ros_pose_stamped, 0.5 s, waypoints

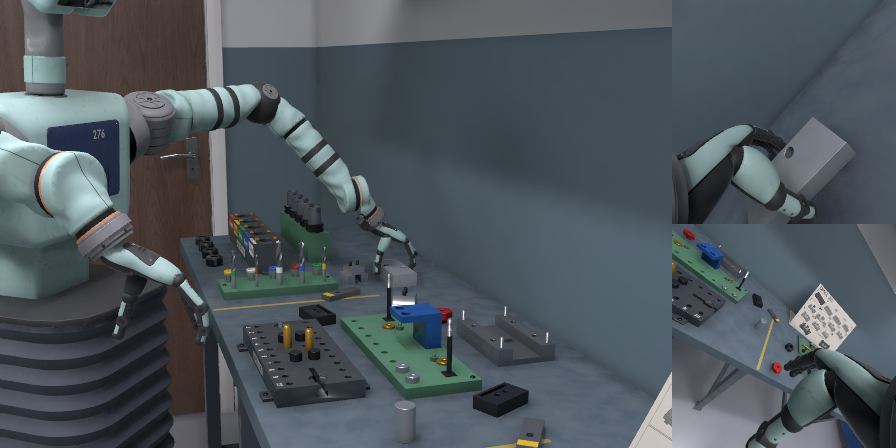R 423 -328 186, 0 0 -100, 97 26 0, 81, tips 13 -10 103, 18 89 104, 3 90 105. L 435 635 25, 0 0 -100, -81 -58 0, 67, tips 13 1 105, 20 -79 105, 5 -78 105. Base. Camera 928 -1108 500, -34 92 -20, 94 34 -1
right_pose: {position: {x: 0.4230, y: -0.3281, z: 0.1862}, orientation: {x: 0.609, y: 0.793, z: 0.000, w: 0.002}}
right_gripper: {position: 0.0806}
right_thumb: {thumb_x: 0.0127, thumb_y: -0.0104, thumb_z: 0.1033}
right_index: {index_x: 0.0178, index_y: 0.0890, index_z: 0.1043}
right_middle: {middle_x: 0.0034, middle_y: 0.0896, middle_z: 0.1053}
left_pose: {position: {x: 0.4345, y: 0.6350, z: 0.0251}, orientation: {x: -0.889, y: 0.457, z: 0.000, w: 0.001}}
left_gripper: {position: 0.0672}
left_thumb: {thumb_x: 0.0125, thumb_y: 0.0012, thumb_z: 0.1050}
left_index: {index_x: 0.0199, index_y: -0.0787, index_z: 0.1054}
left_middle: {middle_x: 0.0053, middle_y: -0.0785, middle_z: 0.1053}
base: {forward: 0.0000, left: 0.0000, turn_left: 0.000}

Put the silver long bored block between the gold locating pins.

right_pose: {position: {x: 0.4229, y: -0.3280, z: 0.1863}, orientation: {x: 0.608, y: 0.794, z: 0.000, w: 0.002}}
right_thumb: {thumb_x: 0.0126, thumb_y: -0.0103, thumb_z: 0.1033}
left_pose: {position: {x: 0.4345, y: 0.6351, z: 0.0250}, orientation: {x: -0.889, y: 0.457, z: 0.000, w: 0.001}}
left_gripper: {position: 0.0524}
left_thumb: {thumb_x: 0.0126, thumb_y: -0.0035, thumb_z: 0.1050}
left_index: {index_x: 0.0199, index_y: -0.0680, index_z: 0.1054}
left_middle: {middle_x: 0.0052, middle_y: -0.0681, middle_z: 0.1054}
